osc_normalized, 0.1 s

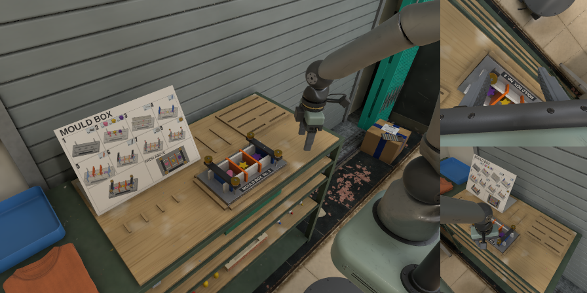R 379 25 213, 0 0 -100, -76 64 0, 70. Camera -15 710 807, 59 -49 -64, -65 -76 0

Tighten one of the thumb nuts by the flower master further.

[-0.007, 0.004, 0.001, 0.000, 0.000, 0.000, -0.27]
